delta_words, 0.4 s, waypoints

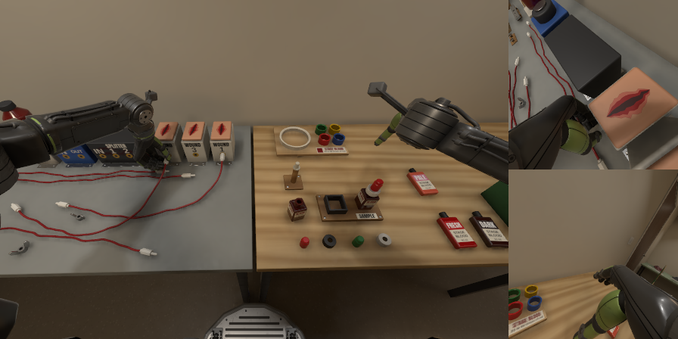R 367 350 438, 9 88 46, 74 -36 56, 96, tips 15 -12 123, 21 106 124, 4 106 125, -13 107 122, -28 104 102. L -302 526 486, 45 89 6, 89 -45 -8, 8, tips 16 -38 123, 20 -62 126, 3 -60 126, -13 -54 122, -28 -55 109. Base. Head 0 50. Camera 574, 0 77 64, 100 0 0

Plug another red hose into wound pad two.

R right 0t500500500i500500500m500500500r500500500l500500500 L right 1 up 1 away 8 tipnear 1 ccw 2 close 8t506459475i499527488m502515493r500500500l500500500 B500500500
